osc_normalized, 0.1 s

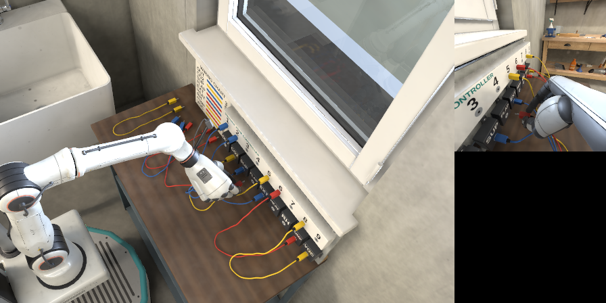R 659 -164 106, 56 -3 -83, -7 -100 -1, 0, tips 22 52 175, 23 83 177, 10 64 89, -14 61 80, -31 60 72. Base. Camera 226 -631 1248, 35 43 -83, 83 -56 7

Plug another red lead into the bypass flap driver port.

[0.042, -0.005, -0.053, 0.000, 0.000, 0.000, 1.00, 0.000, 0.000, 0.000, 0.000, 0.000, 0.000, 0.000, 0.000, 0.000, 0.000, 0.000, 0.000, 0.000, 0.000, 0.000, 0.000, 0.000, 0.000]
